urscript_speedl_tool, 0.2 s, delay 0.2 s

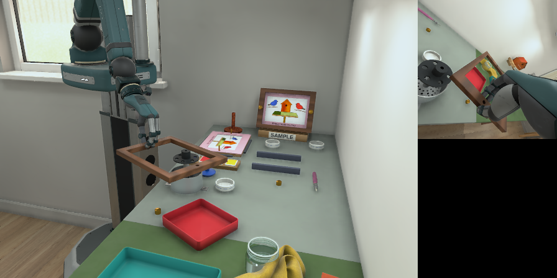R -176 329 895, -3 98 -19, 68 -12 -73, 18, tips 15 29 124, 23 62 125, 5 63 125. Base. Camera 507, 0 34 94, 100 0 0

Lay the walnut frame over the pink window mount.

speedl(in_tool([0.000, 0.000, 0.000, 0.00, 0.00, 0.00]), a=5)
rq_move(245)
set_thumb([0.000, 0.000, 0.000])
set_index([0.000, 0.000, 0.000])
set_middle([0.000, 0.000, 0.000])
set_base([0.066, 0.001, 0.14])
